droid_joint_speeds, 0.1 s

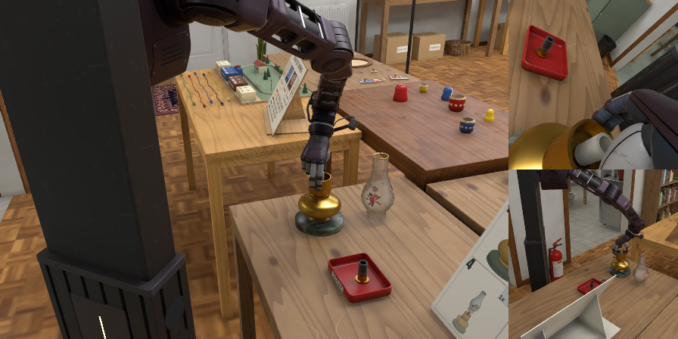R joints 64 27 -119 50 -69 79 16, 406 -240 130, 0 1 -100, -100 -6 0, 52, tips 12 6 104, 20 70 105, 5 70 105, -8 33 49, -18 33 45. Torso joints 858. Base. Camera -606 -554 684, 80 40 -44, 42 -91 -5

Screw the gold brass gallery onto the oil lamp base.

[-0.18, 0.37, 0.35, -0.06, 0.76, -0.37, 1.03, 0.54, 0.000, 0.000, 0.000, 0.000, 0.000, 0.000, 0.000, 0.000, 0.000, 0.001, 0.004, -0.010, 0.000, 0.000, 0.000, 0.004, 0.000, 0.000, 0.00]
